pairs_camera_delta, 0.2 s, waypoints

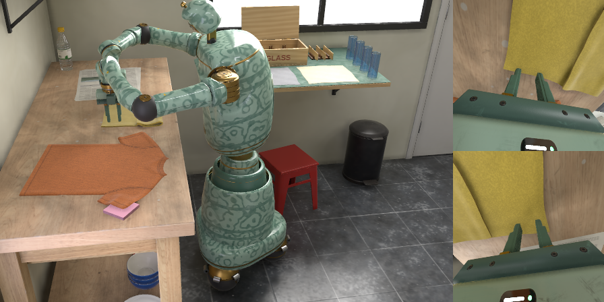R -484 -231 2068, -1 87 49, -99 8 -15, 29. L -446 -129 1891, 0 87 49, 99 -8 15, 31. Base. Camera 1737, 1 -87 -49

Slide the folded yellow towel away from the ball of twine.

R: position x=-9 y=+0 z=-2 rotation rx=+0.0 ry=-0.1 rz=+0.2 | L: position x=-8 y=+1 z=-1 rotation rx=+0.0 ry=-0.1 rz=+0.2 | base forward=+0 left=+0 turn_left=+0.0
